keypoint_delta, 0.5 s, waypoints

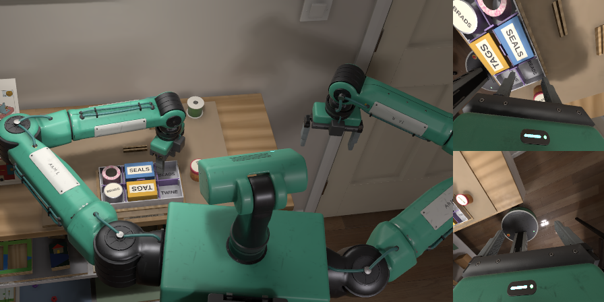R 380 1266 1065, 0 100 0, 100 0 -3, 110. L -20 1476 1139, -1 100 -1, 42 1 91, 58. Base. Camera 1570, 8 78 62, 100 -10 0

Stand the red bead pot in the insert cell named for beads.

R501501500500499500500499500 L596508515496499503503500500 B500500500
